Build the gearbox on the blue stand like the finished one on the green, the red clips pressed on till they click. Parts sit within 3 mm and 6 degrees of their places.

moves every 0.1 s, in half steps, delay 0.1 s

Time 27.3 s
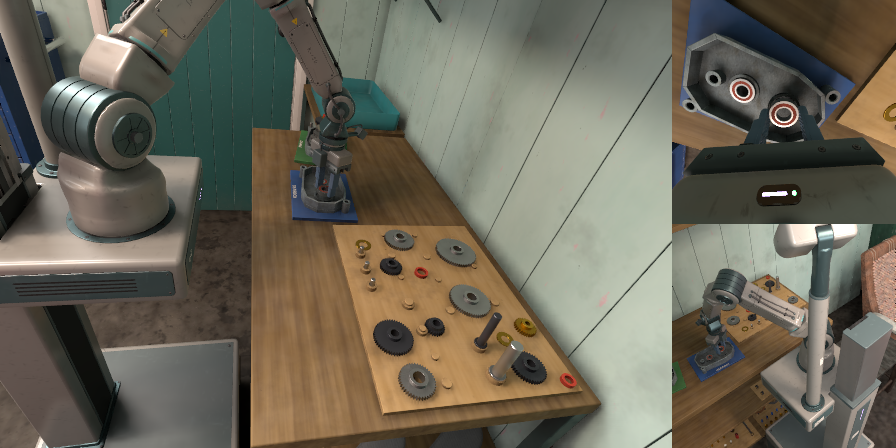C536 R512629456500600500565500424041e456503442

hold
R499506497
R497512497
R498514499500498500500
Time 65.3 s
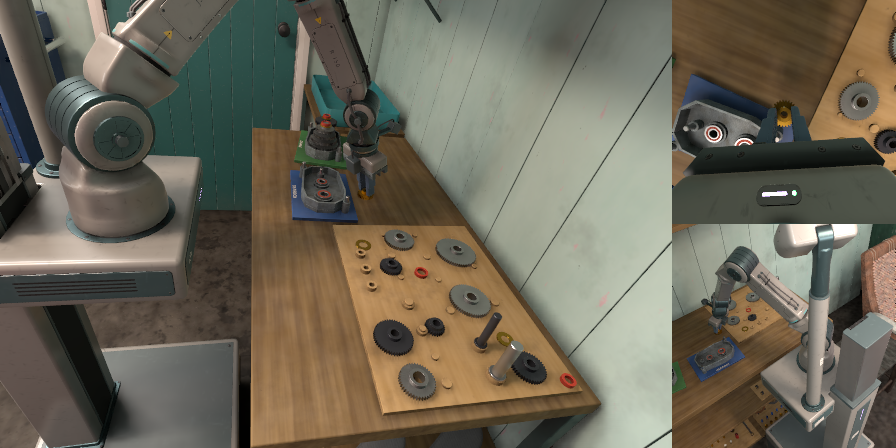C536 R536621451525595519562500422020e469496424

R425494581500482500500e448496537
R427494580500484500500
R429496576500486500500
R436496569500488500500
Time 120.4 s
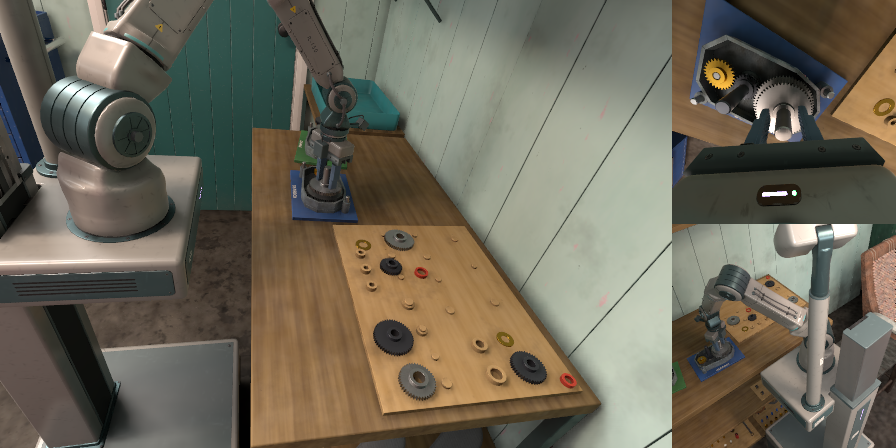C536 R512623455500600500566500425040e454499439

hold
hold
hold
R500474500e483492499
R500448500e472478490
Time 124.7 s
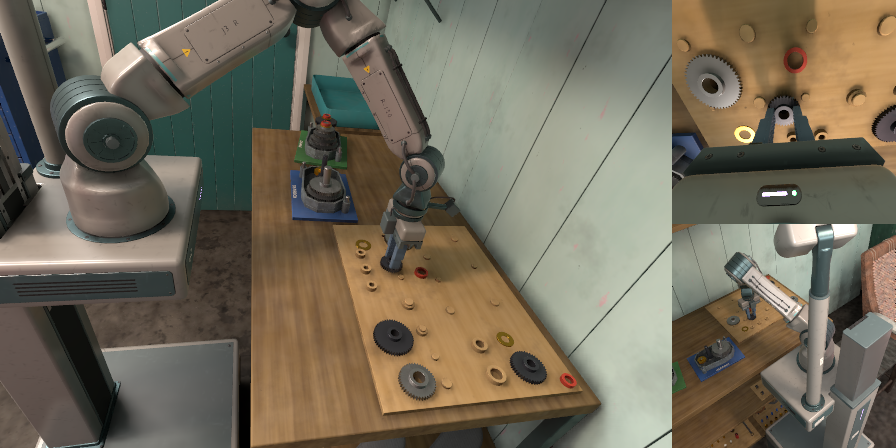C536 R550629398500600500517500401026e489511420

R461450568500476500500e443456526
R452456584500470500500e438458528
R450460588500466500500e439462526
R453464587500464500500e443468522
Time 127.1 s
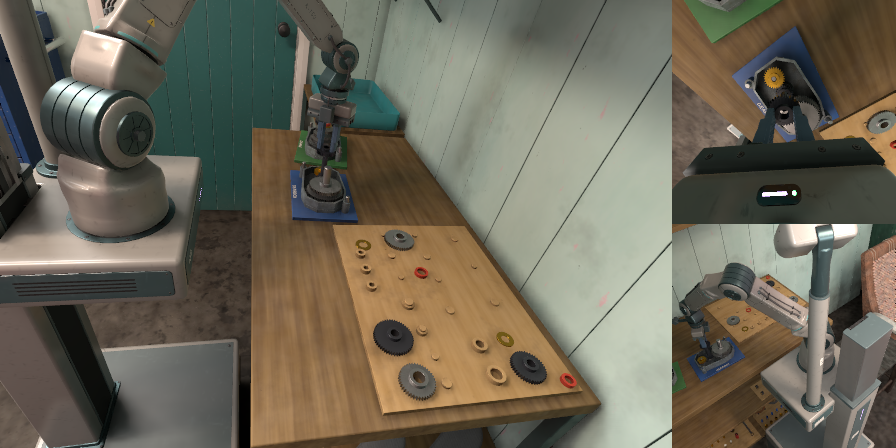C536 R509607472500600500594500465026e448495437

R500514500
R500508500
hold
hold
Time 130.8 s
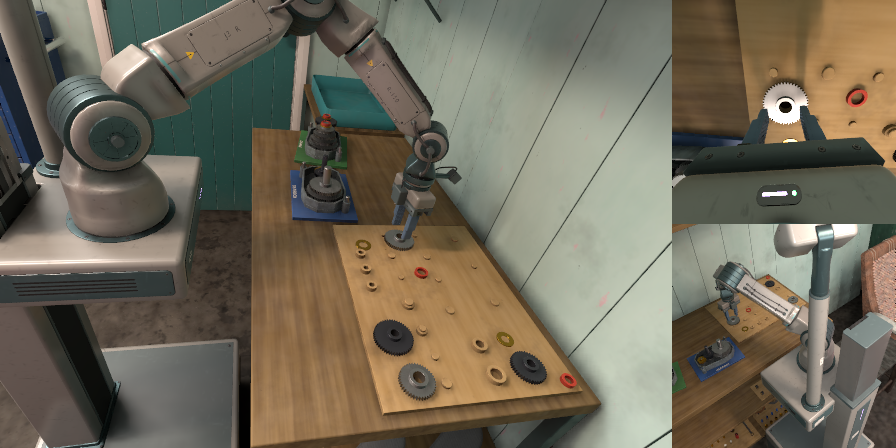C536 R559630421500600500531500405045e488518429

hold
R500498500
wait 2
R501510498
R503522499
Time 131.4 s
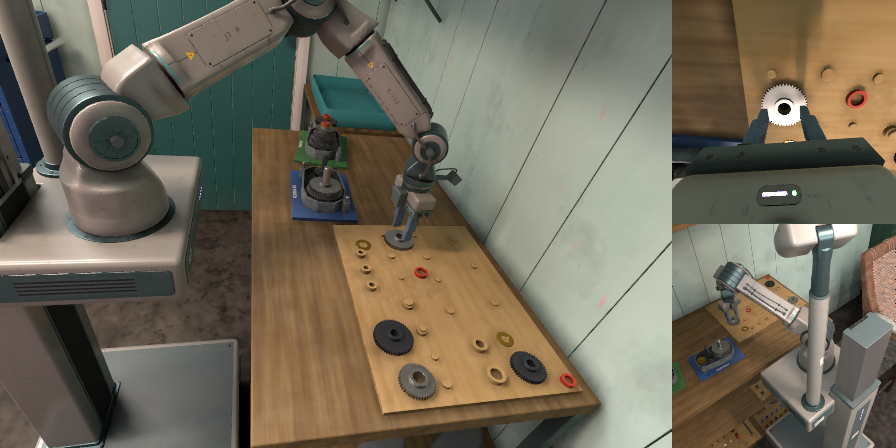C536 R559630421500600500531500405045e488519428

R503522499
R502514501
R500506500498500499500
hold
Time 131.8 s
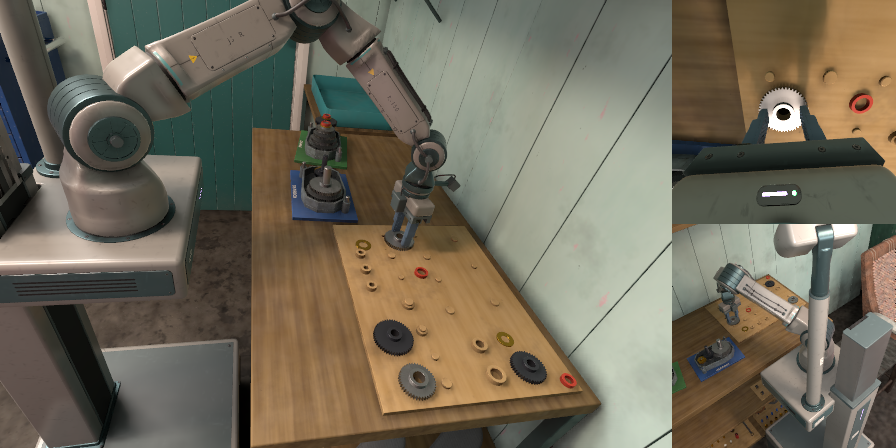C536 R559634421500600500531500405045e490521428

hold
hold
R500498500500500500460
R500500500500500500460
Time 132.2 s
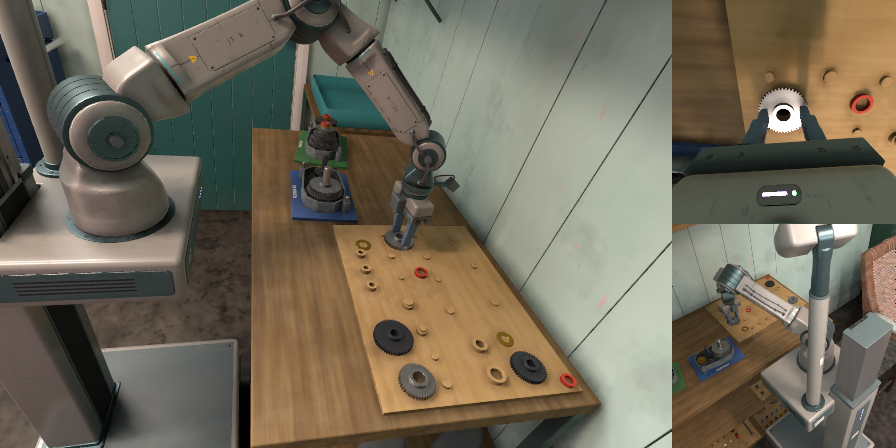C536 R559634421500600500531499405045e490521429

R500500500500500500469
hold
R500488500
R499466502e486482503
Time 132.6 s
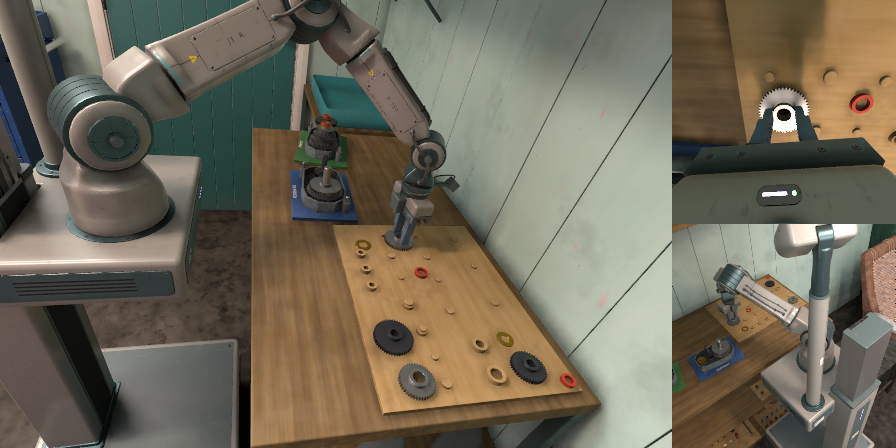C536 R559634421500600499531499405031e489521429

R488440508500496500500e472464504
R470424520500490500500e456448506
R454426533500484500500
R438436544500482500500
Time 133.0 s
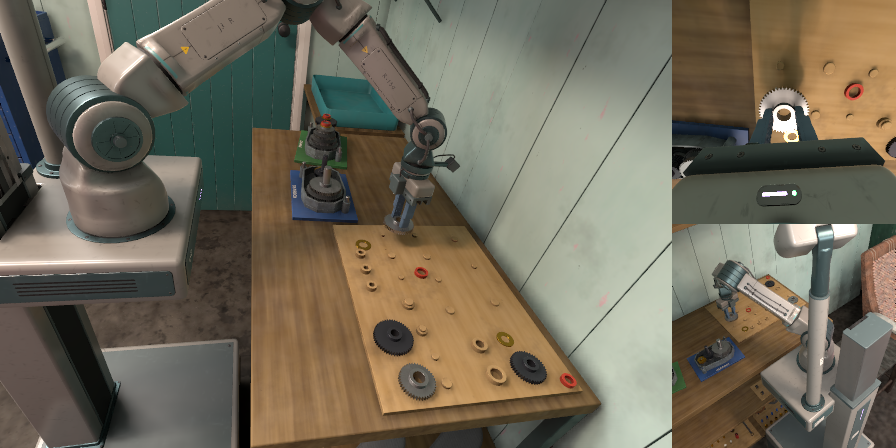C536 R554620425501600500537500407031e481511430

R429450550499482502500
R423460554499480502500
R422466556500480500500
R422468556500480500500e433460511
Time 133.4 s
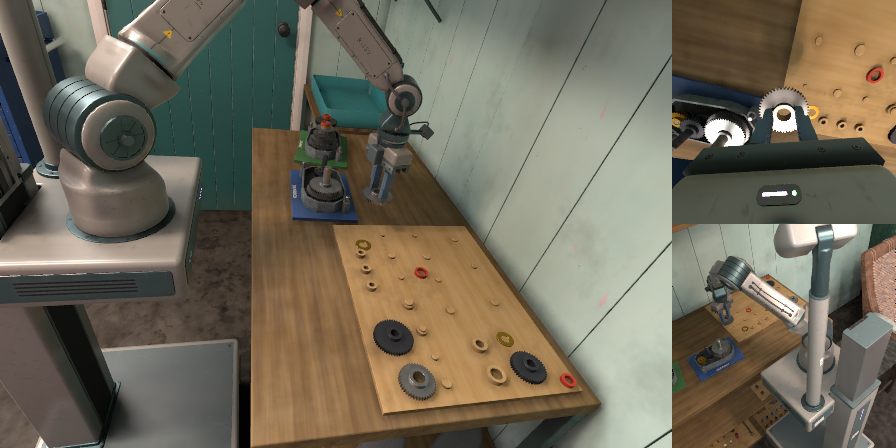C536 R538611437500600499550499414031e466500432

R420468556502480501500e433466509
R420470557499480502500e436468503
R423474554499484502500e440472499
R428480552500486500500
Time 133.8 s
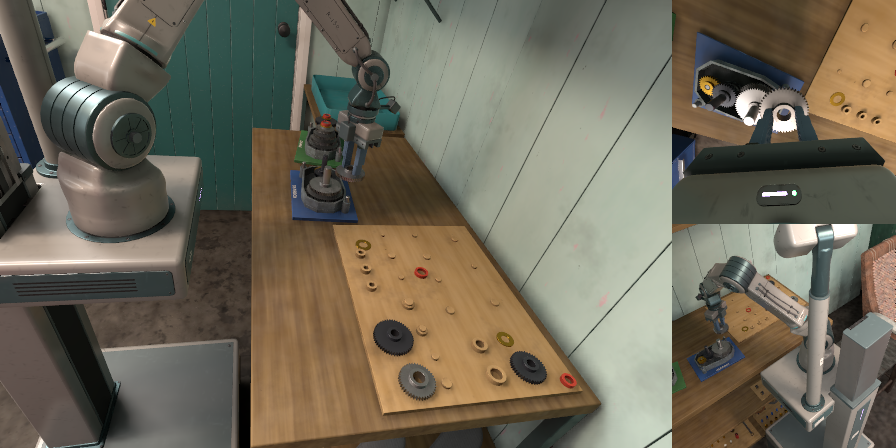C536 R521604449500600499562500422031e452493433

R442494541500490500500
R462508528500494500500
R481514514
R493508506
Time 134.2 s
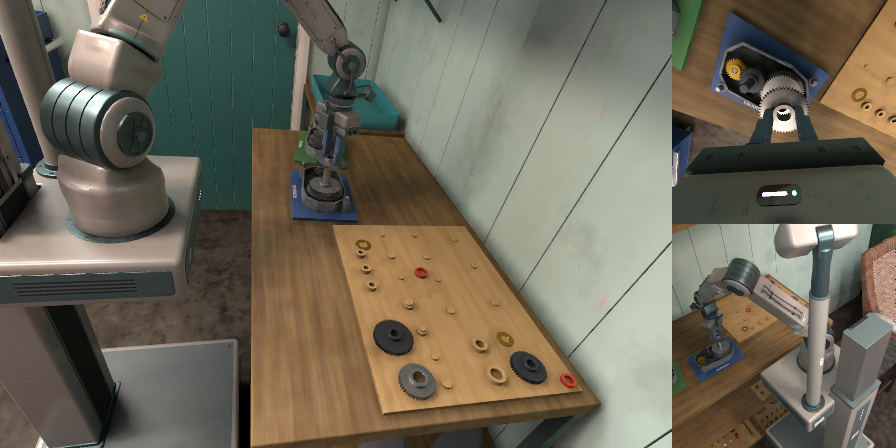C536 R512605455500600499566499425031e447491434

hold
hold
hold
R499504497
R497510497
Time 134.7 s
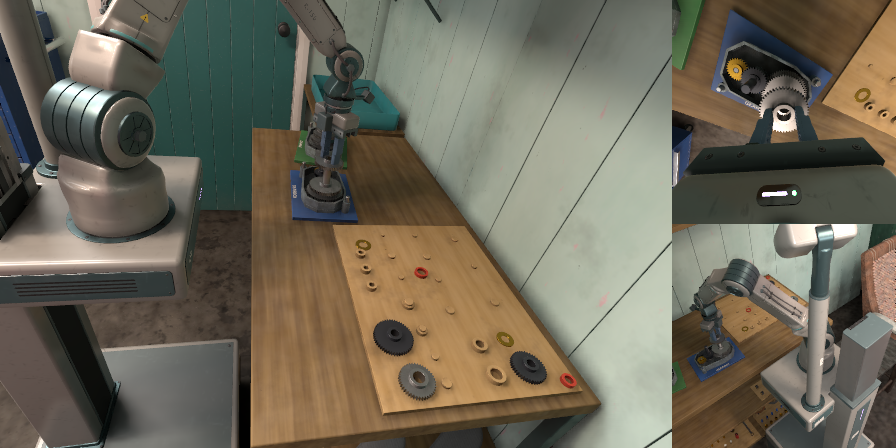C536 R512606456500600499566499425031e447492434

R498514499
R498514499
hold
hold
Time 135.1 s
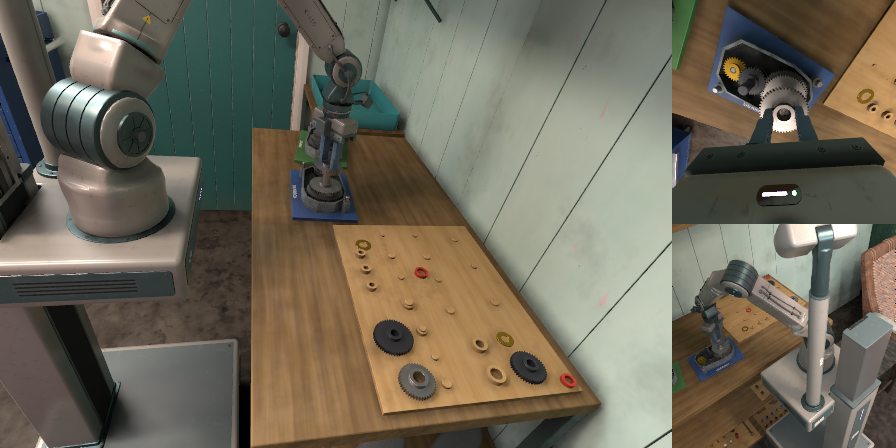C536 R511609456500600499566499425031e447493435

R500498500
hold
R500500500
R500512500
R500524500
R499534497
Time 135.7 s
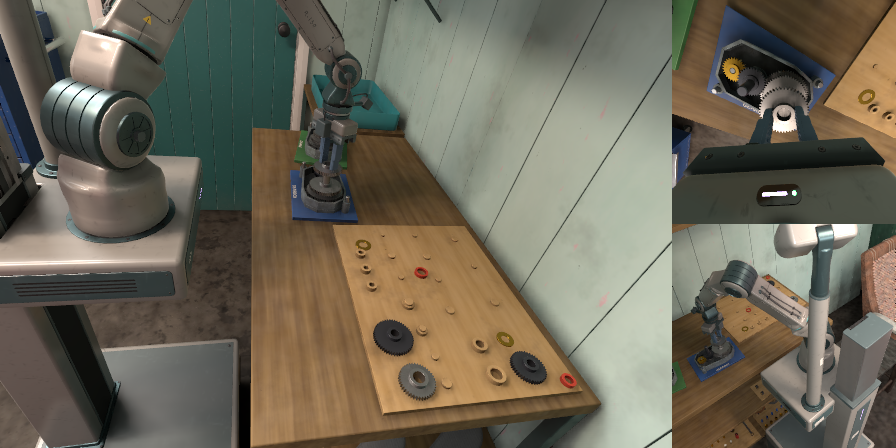C536 R511611456500600499566499425031e449494436

R499536497
R500528500
R500520500500500500510
R500510500500500500509
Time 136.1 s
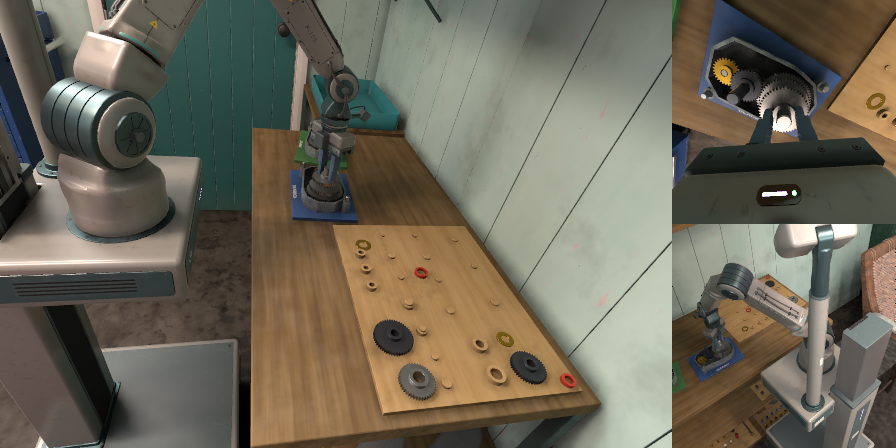C536 R511618456500600499566500425031e452497438

hold
hold
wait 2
R500474500e487488495
R501448498e476476485
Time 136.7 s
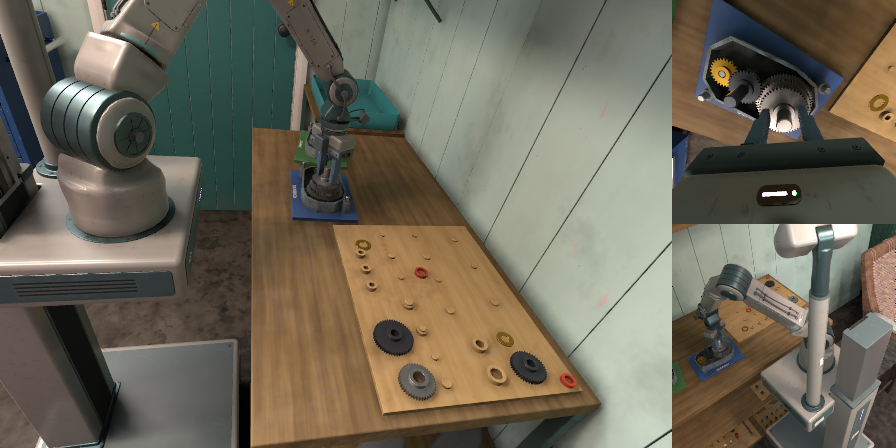C536 R511619456500600499566500425040e452497438

R506424492501502498500e472464473
R515414480501506498500e476462464
R535424458501510498500e492468462
R552448437501514498500e514480467
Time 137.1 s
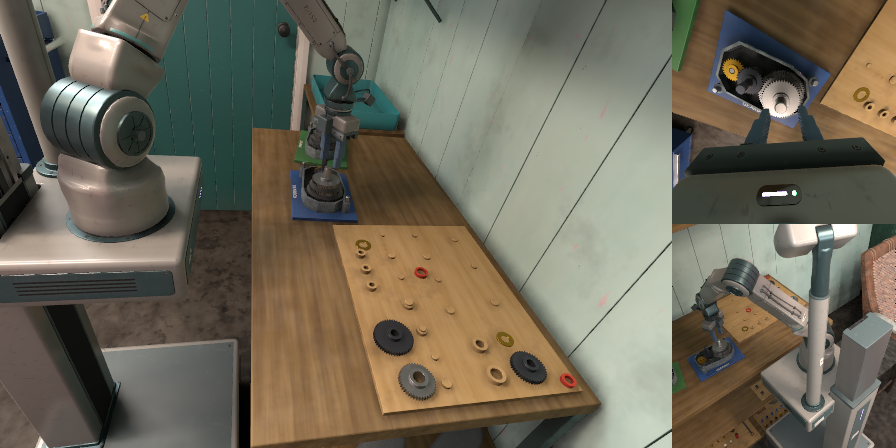C536 R514602453501600500564499423040e446489431

R564476425501516498500e532494476
R568496420502516496500
R569512418500518496500
R568520420500518496500
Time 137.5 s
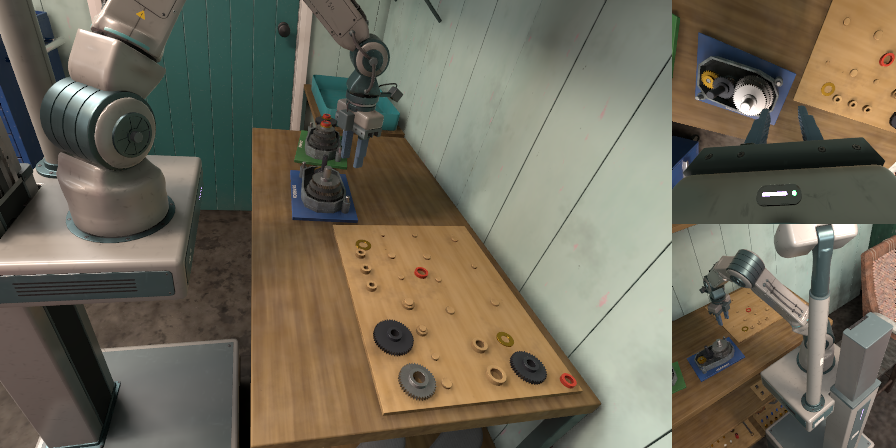C536 R527598436503600501554499416040e455489426

R568524420502518496500
R566526419502520494500e557524489
R566526419500520494500
R566524421500520494500
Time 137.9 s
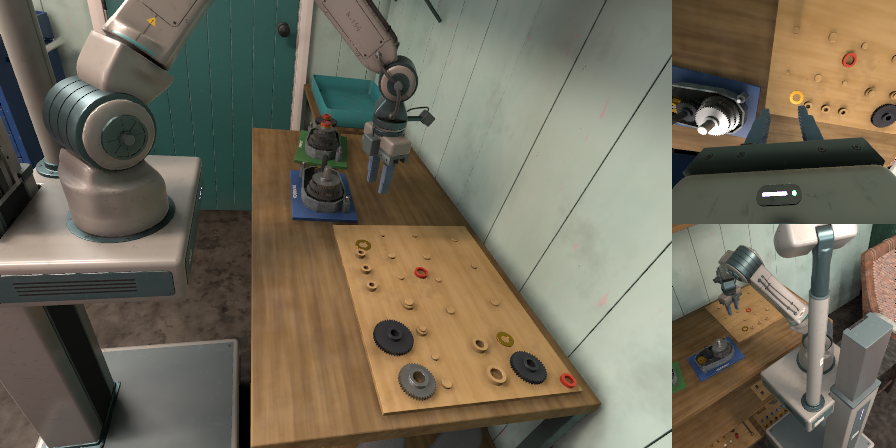C536 R540602421506600501543498410040e465493424

R566524419502520494500
R567524418502520494500
R568524420500520496500
R567524422500520496500e559542477
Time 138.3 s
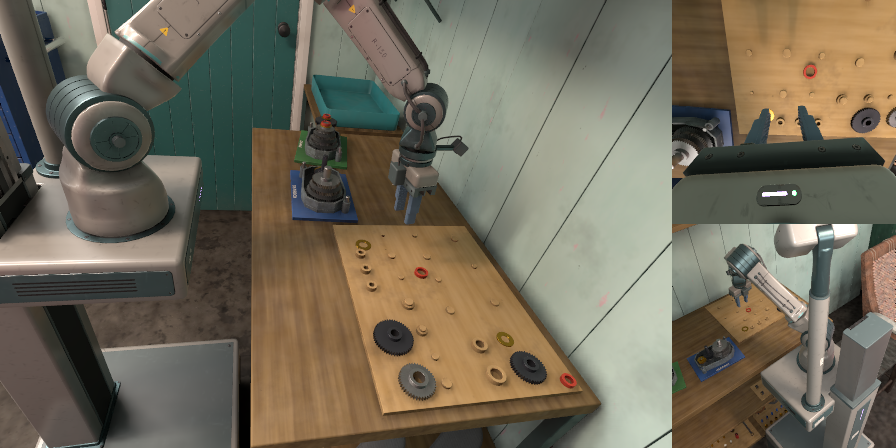C536 R554608403510600501529498404040e478499419

R566526419502522494500e559544473
R566524419502522494500
R566524419500520494500
R566524419500520494500
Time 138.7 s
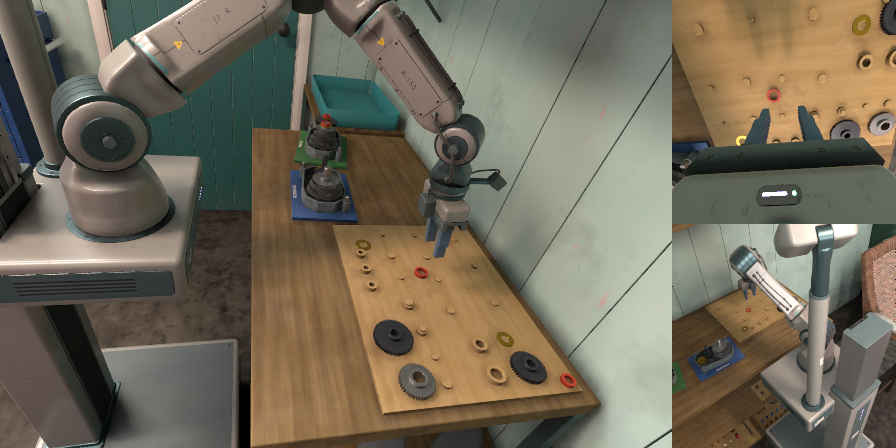C536 R571614384513599499511498401040e494511410

R566524419502518494500
R566524419502518494500
R568526420500518496500
R568526420500518496500e546570448
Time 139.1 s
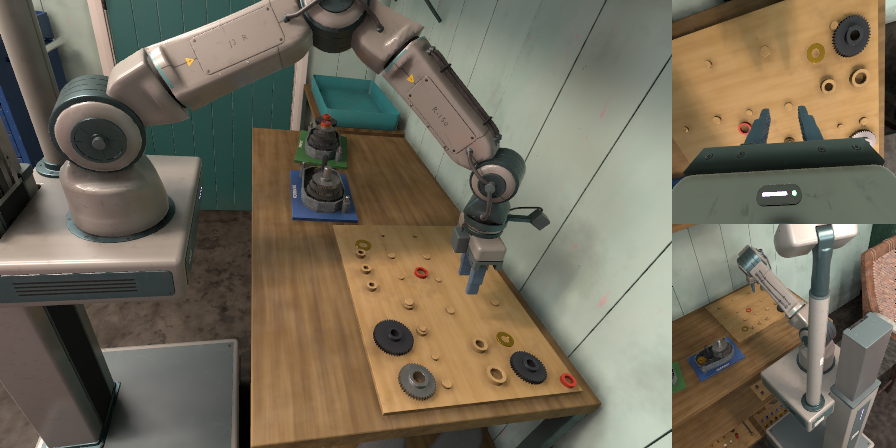C536 R585619366517599498497499400040e505523399

R566524419502516494500e542572442
R564522419502516494500
R562522424500514496500
R557524431500512496500
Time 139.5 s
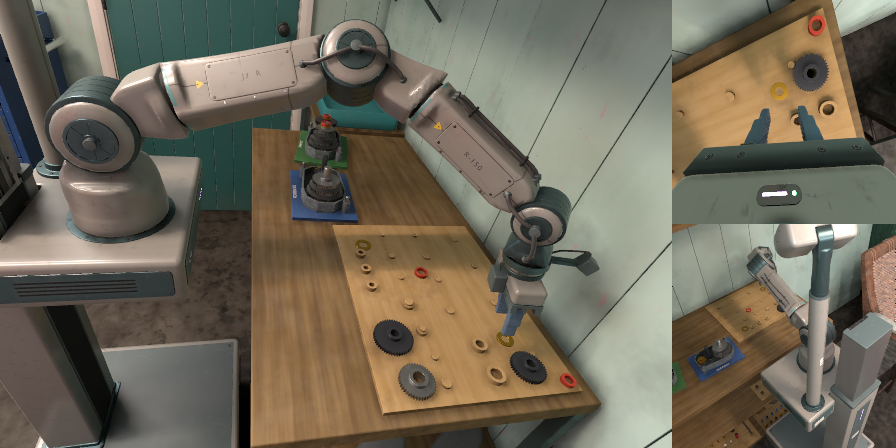C536 R599625349519598497485500401040e514539385

R543524449
R527522466501504498500
R513514484
hold
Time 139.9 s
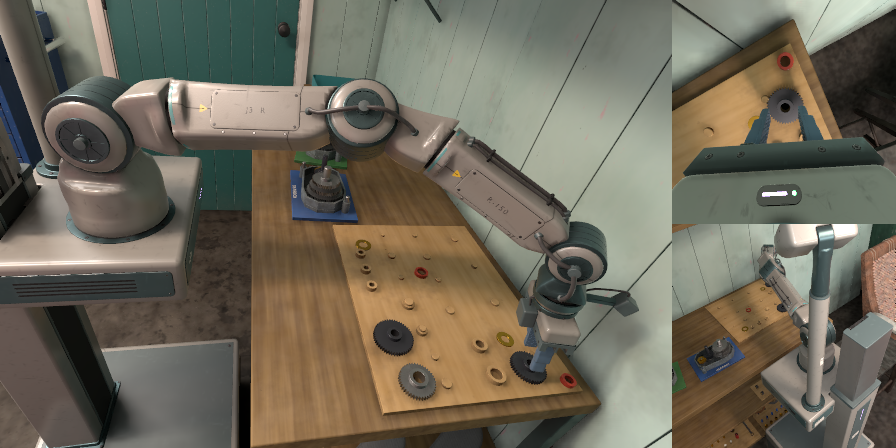C536 R607630339520598496480500402040e516551374

hold
hold
hold
hold
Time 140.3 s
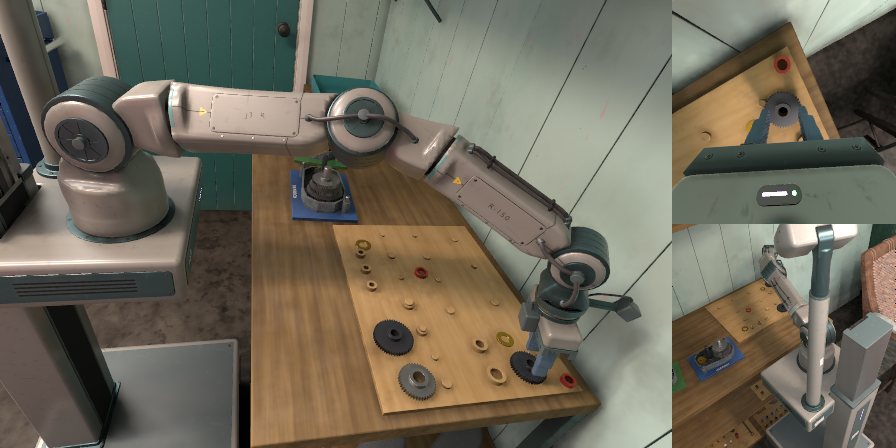C536 R607630338520598496480500402040e516550374

R503510503
R505520504
R502520501
R501512498
R500504500
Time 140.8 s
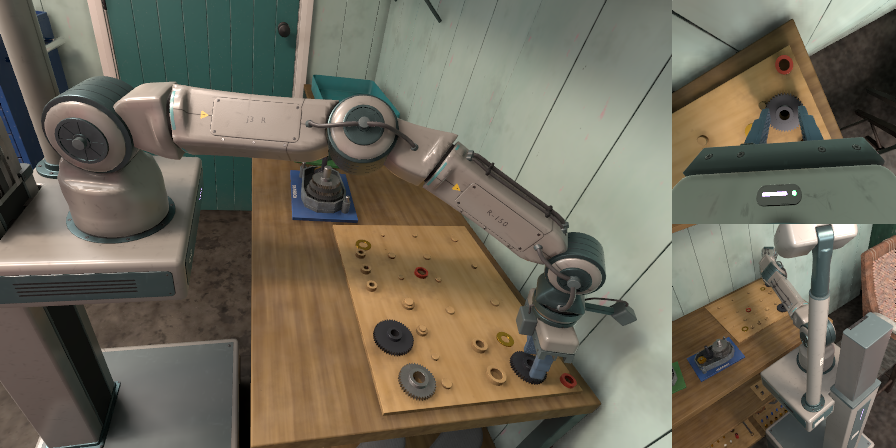C536 R608633339520598496480500402040e517553373

hold
hold
hold
R500500500500500500460
hold
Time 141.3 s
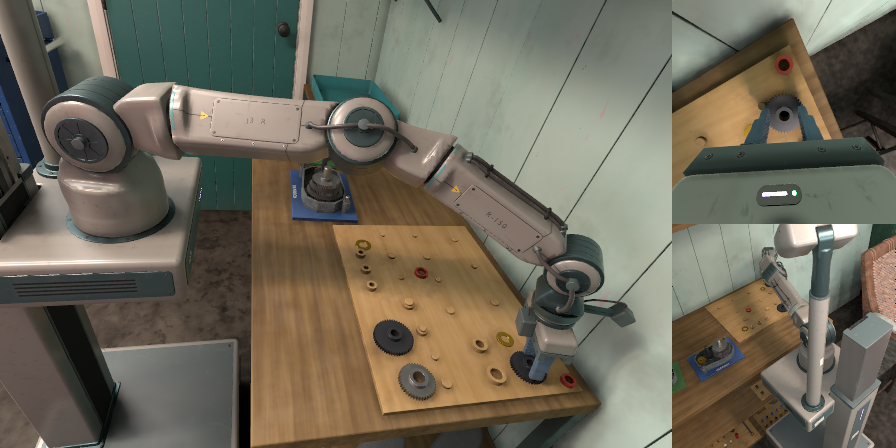C536 R608634339520598496480500402040e517553373

hold
hold
R496490505
R491468511500498500500
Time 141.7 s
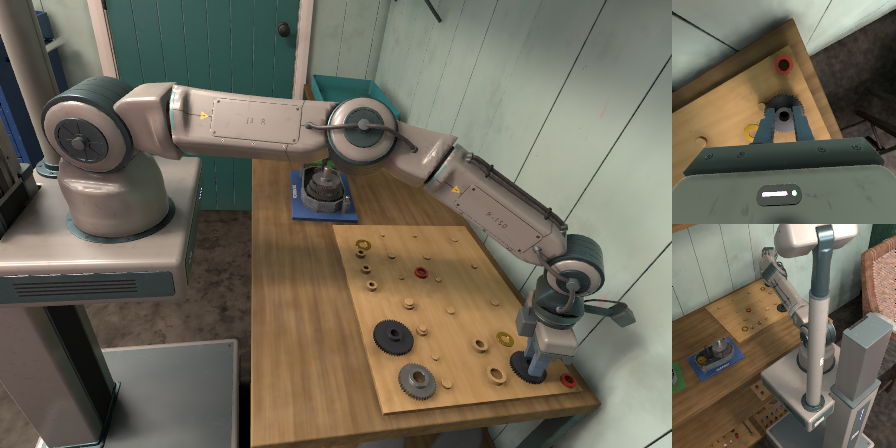C536 R608634339520598496480500402025e517553374

R479452530500494500500
R459456557500490500500
R443468578498486499500e472408588
R436474586498484499500e467418588
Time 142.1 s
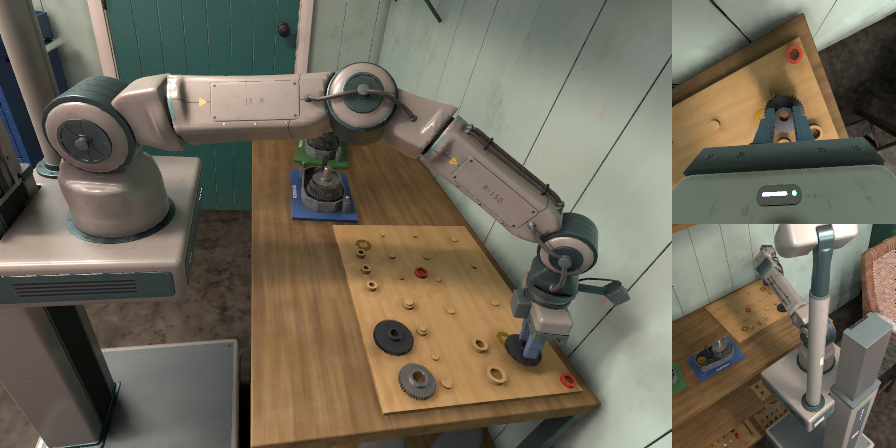C536 R601626348521598497485500401025e513536387

R436478586500484500500
R437482584501484503500
R436482586499482502500
R436482586500480500500
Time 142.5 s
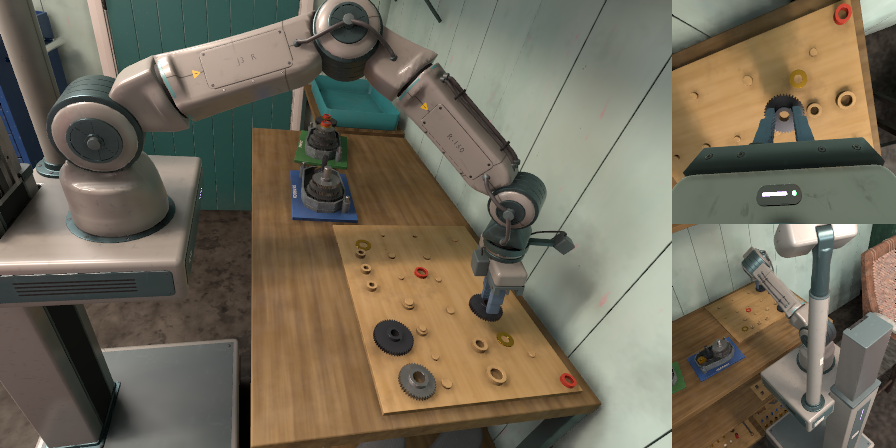C536 R589622364521598499496500400025e506524399

R436480586500480500500
R437480584499478502500e449450544
R436482586499478502500e448454541
R436482586502478501500e448454537
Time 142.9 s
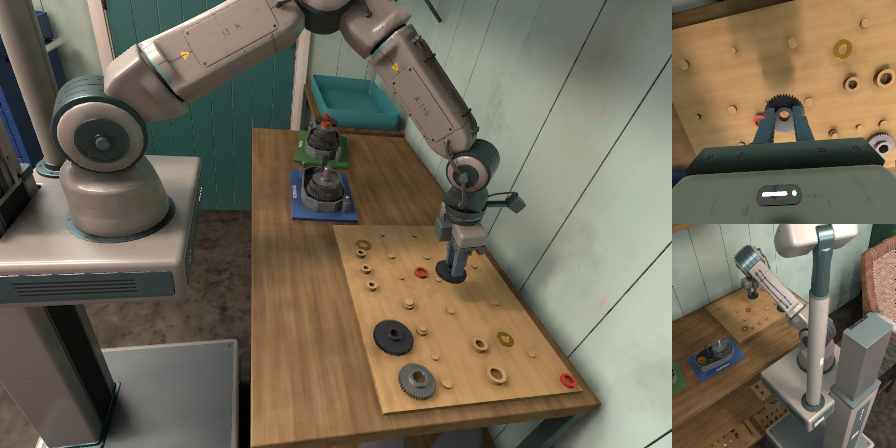C536 R576618383521598502512499401025e495511408

R436480586502478501500e446456531
R436482586500478500500
R436482586500478500500
R436482586500478500500
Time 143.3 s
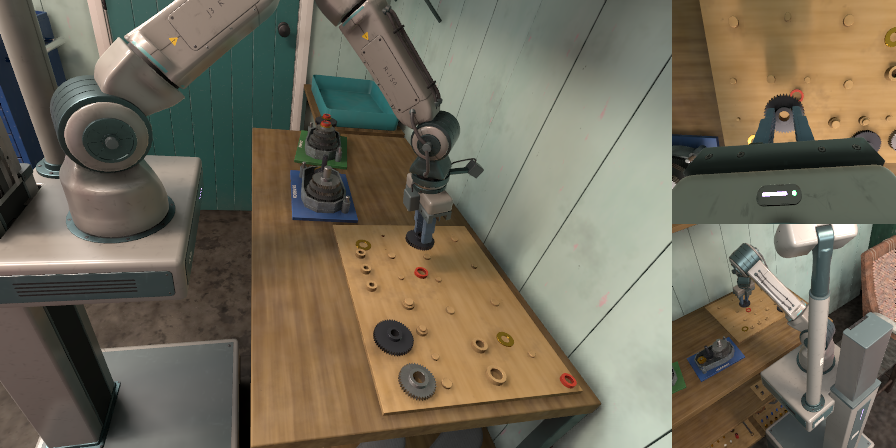C536 R560614404520598506530500405025e480500417

R435482583499478502500
R436482586499478502500
R436480586500478500500e444476524
R436480586500478500500e444478524
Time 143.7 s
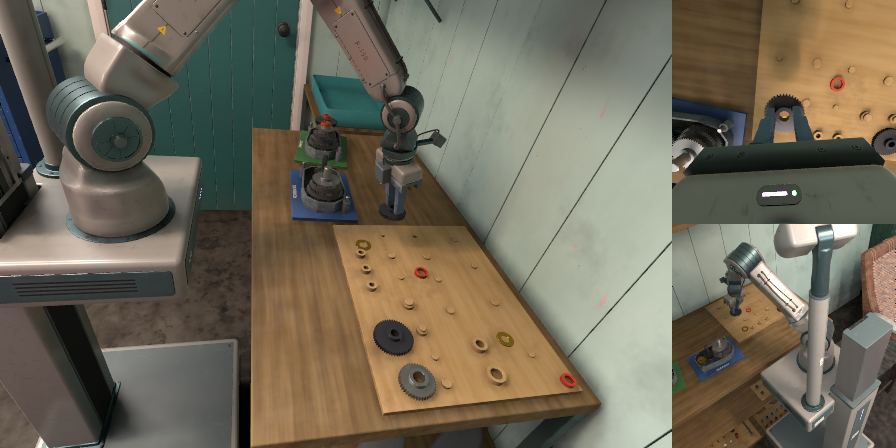C536 R548611420519598509543500410025e471495420

R436482586500478500500e448480521
R437482584500480500500e449482518
R437482584502482501500e448486515
R436480586502480501500
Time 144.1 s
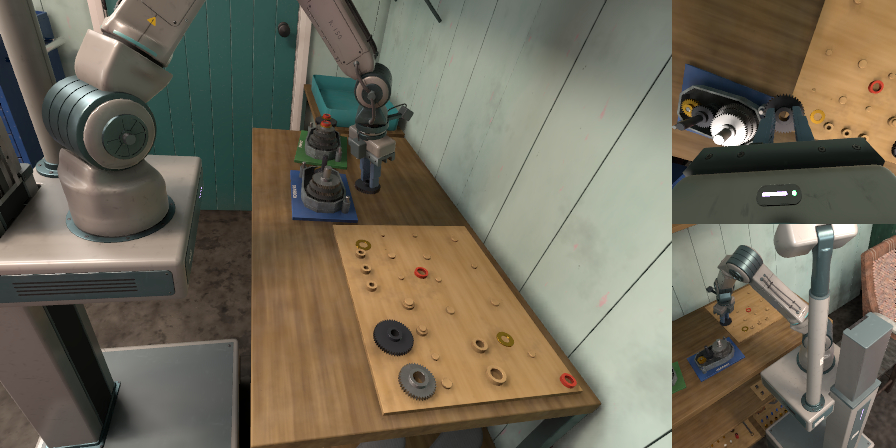C536 R535607439518598511557499418025e459490425

R436482586500482500500
R436482586500484500500
R437486582500484500500
R442490577500486500500
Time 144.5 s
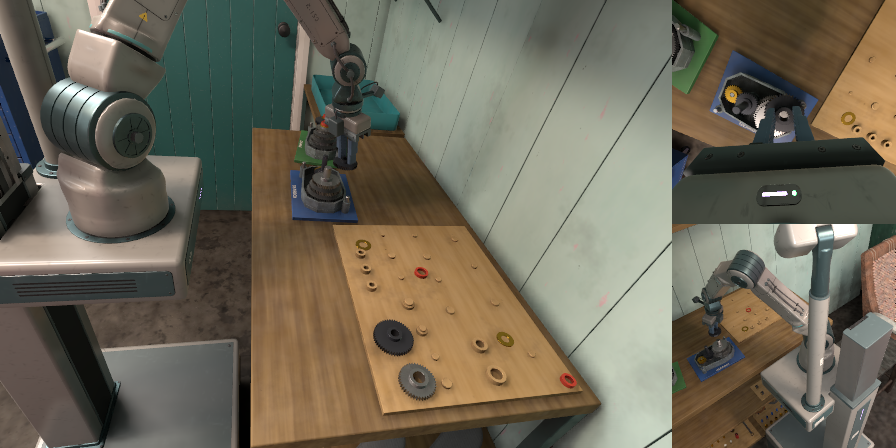C536 R519603460516598514569500427025e446488429

R452500562500490500500
R467516543501494503500e485512524
R484520522e497512518
R495510507500498500500
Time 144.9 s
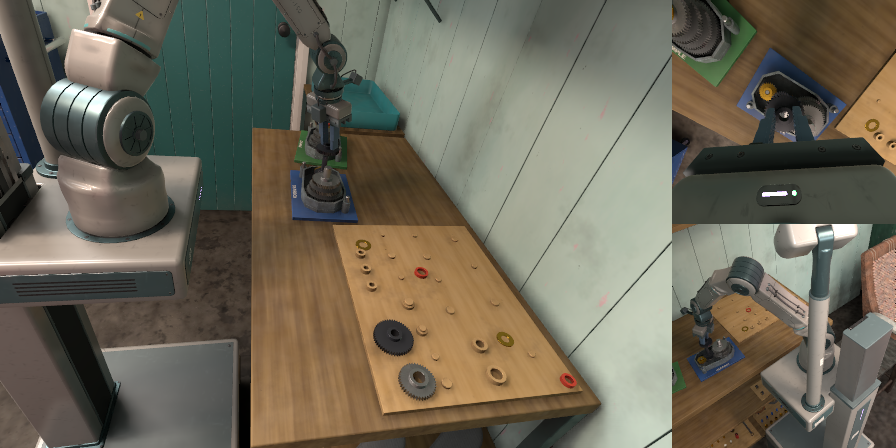C536 R510604472514598515573500432025e442489432

hold
hold
hold
R503504499
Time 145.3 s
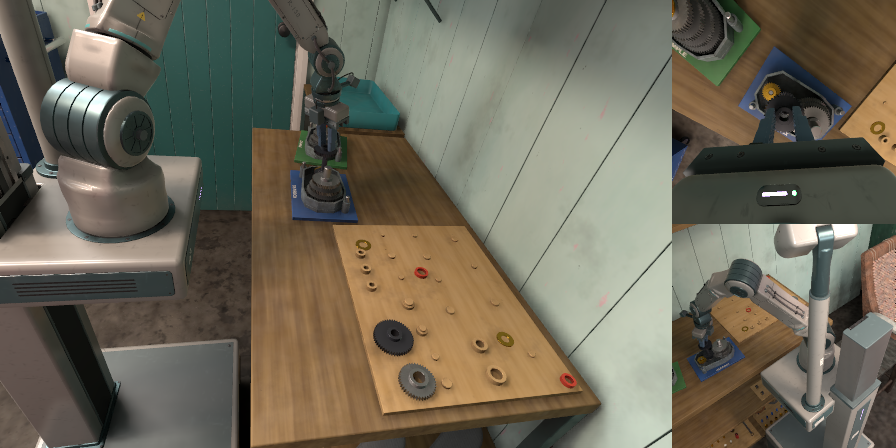C536 R510605472514598515574500433025e442490433

R503510499
R503514499
R500514500
R498508499
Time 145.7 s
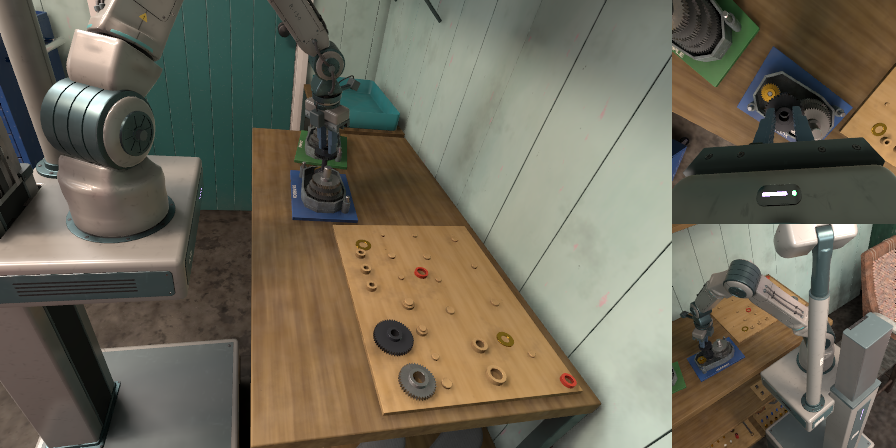C536 R510607472514598515574500433025e443491434

hold
hold
hold
R500512500
R500526500
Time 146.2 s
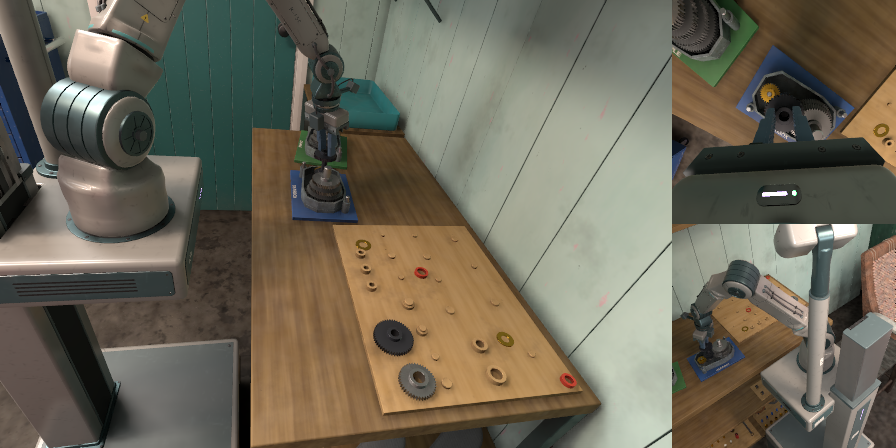C536 R510609472514598515574500433025e444492435

R501536498
R501536498
R498528499
R498520499500500500510
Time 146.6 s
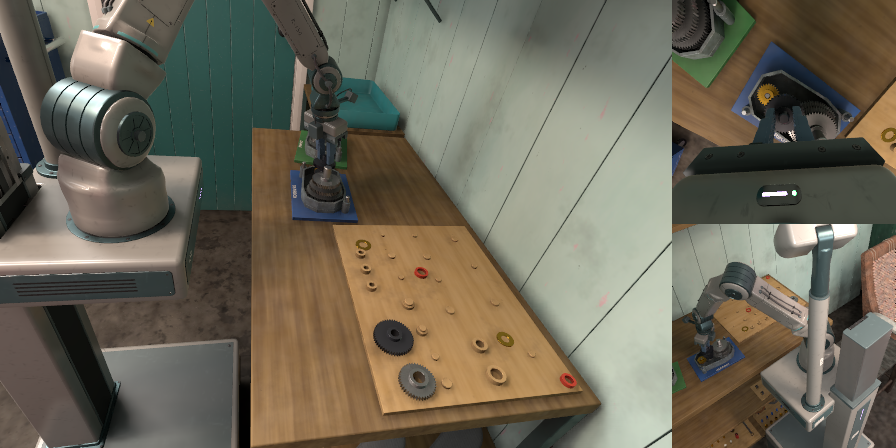C536 R510616472514598515574500433025e448495437

R500510500
hold
hold
R499500497
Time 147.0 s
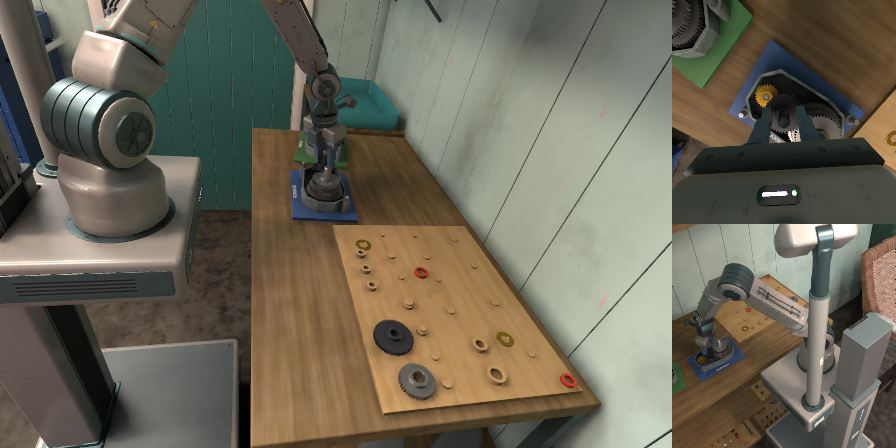C536 R510618473514598515574500433035e449495438

hold
R500500500
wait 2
R500474500
R501448498500502500500
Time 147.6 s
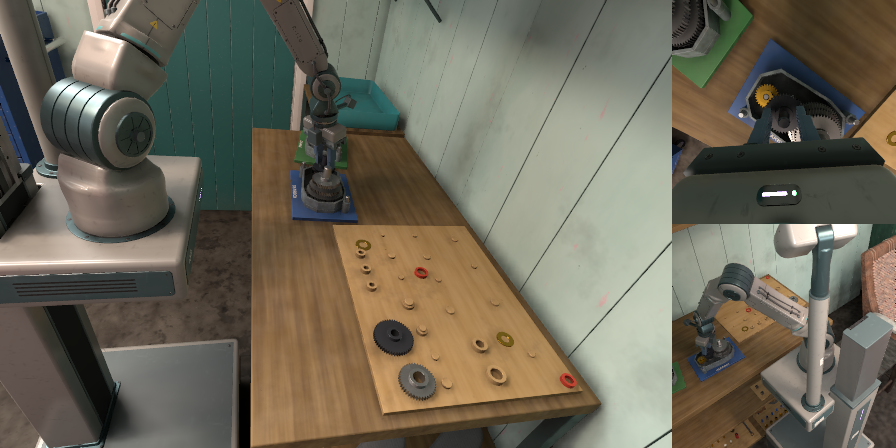C536 R510618472514598515574500433035e448495437

R503424488500506500500
R508416471499510502510e466462466
R517428444498514504500e478464460
R525452419500518504500e496470457
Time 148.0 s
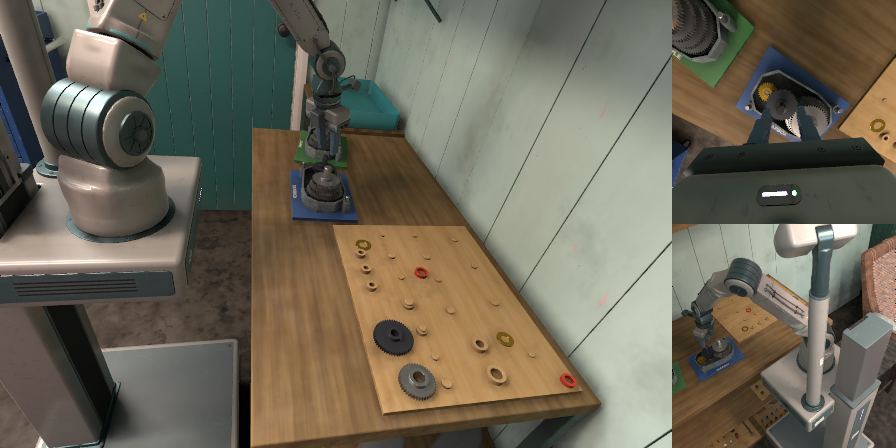C536 R511604470514598514571500430045e442489432

R531480405500520504500
R531500400498520504500
R531514400498522504500
R531520400498522504500
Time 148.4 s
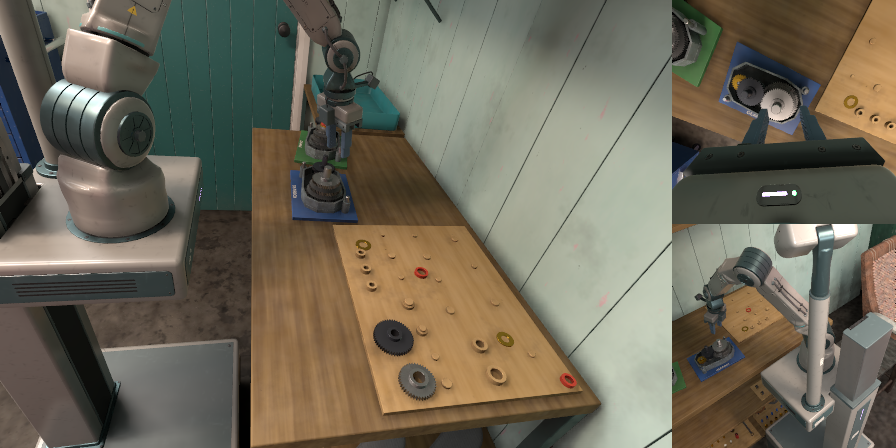C536 R517598448513598512559502419045e446483422

R532524398498524504500
R531524400498524504500e541508491
R533524401498526506500e542512492
R531524400498526506500e547514487
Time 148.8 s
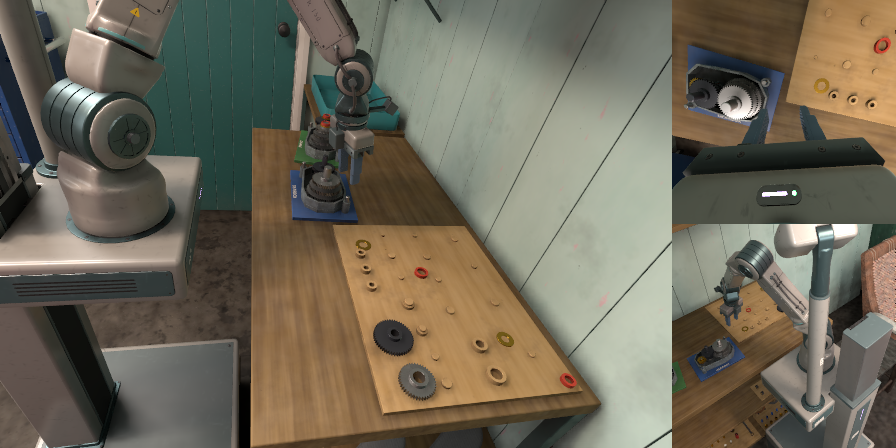C536 R523603428512599510546503411045e453484419

R531526400498526504500e549516486
R531524400498526504500
R530526402498526506500
R531524400498526506500
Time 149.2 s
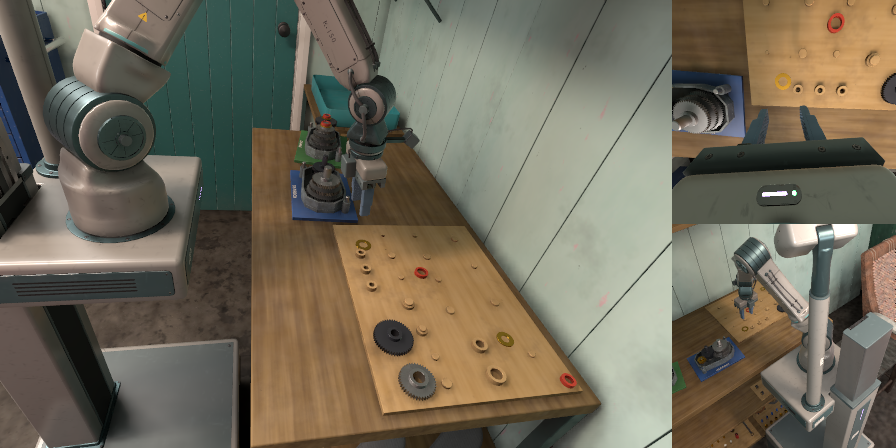C536 R531609404510599506525503403045e467488415

R531524400498526504500
R531524400498526504500e557530478
R530524402498526504500e559536479
R530524402498526504500
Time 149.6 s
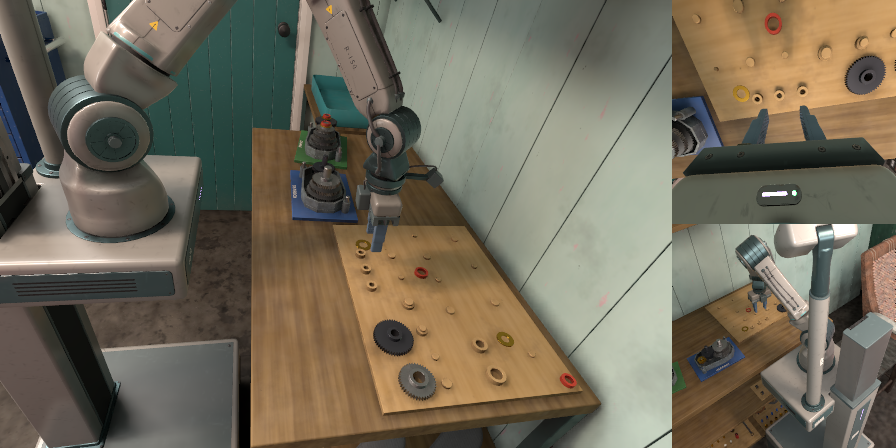C536 R537614383507600503505503400045e479495410

R531524400498526504500
R531526400498524504500
R530526402498522504500
R531524400498522504500e555548458
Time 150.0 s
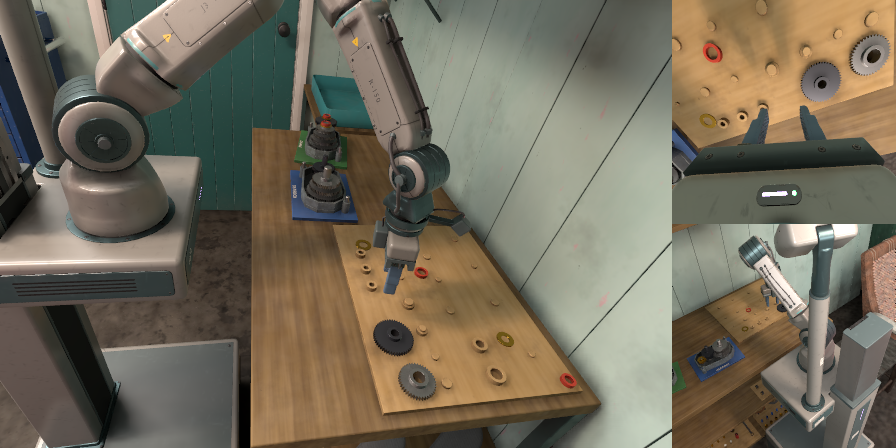C536 R544620361504600502487502401045e492503401

R531524400498522504500e553552455
R530524402498520504500e550552449
R528524408499516502500e544550447
R525524415499514502500
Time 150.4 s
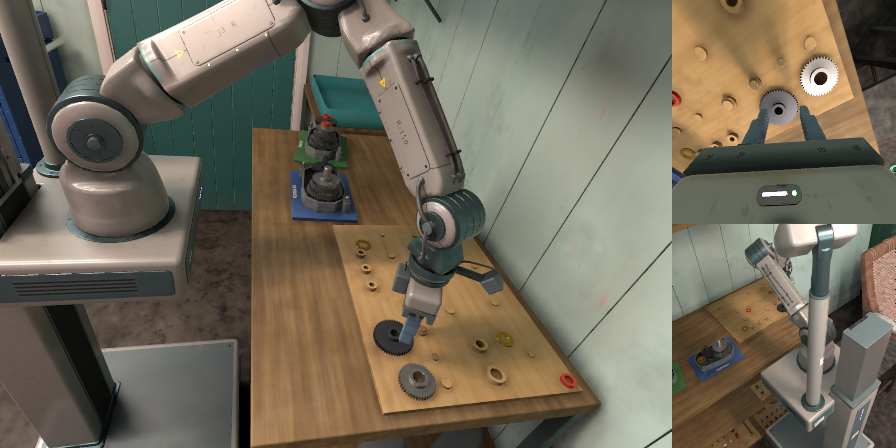C536 R550625340501600500471501404045e503515390

R520524437499510502500
R513522460
R506512481498502499500
hold
